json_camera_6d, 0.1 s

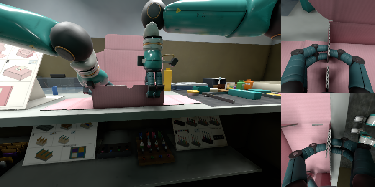R 34 10 328, -2 96 28, 15 28 -95, 8, tips 0 -12 127, 12 14 129, -12 14 129. L -166 -3 405, -11 43 89, 99 -4 14, 0, tips 0 8 129, 12 -7 130, -12 -7 130. Base. Head 0 12. Camera 112, 0 -98 -20
{"right": {"position": [0.034, 0.010, 0.328], "rotation": [0.989, -0.023, 0.146, 0.147, 0.277, -0.950], "gripper": 0.008, "thumb": [0.000, -0.012, 0.127], "index": [0.012, 0.014, 0.129], "middle": [-0.012, 0.014, 0.129]}, "left": {"position": [-0.166, -0.003, 0.405], "rotation": [-0.094, -0.900, 0.426, 0.989, -0.036, 0.142], "gripper": 0.000, "thumb": [0.000, 0.008, 0.129], "index": [0.012, -0.007, 0.130], "middle": [-0.012, -0.007, 0.130]}, "base": [0.000, 0.000, 0.000], "head": [0.000, 0.205]}

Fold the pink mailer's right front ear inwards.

{"right": {"position": [0.036, 0.011, 0.331], "rotation": [0.989, -0.025, 0.146, 0.147, 0.285, -0.947], "gripper": 0.005, "thumb": [0.000, -0.010, 0.126], "index": [0.012, 0.012, 0.128], "middle": [-0.012, 0.012, 0.128]}, "left": {"position": [-0.167, 0.004, 0.406], "rotation": [-0.084, -0.907, 0.412, 0.989, -0.026, 0.145], "gripper": 0.000, "thumb": [0.000, -0.005, 0.120], "index": [0.012, 0.004, 0.124], "middle": [-0.012, 0.004, 0.123]}, "base": [0.000, 0.000, 0.000], "head": [0.003, 0.205]}
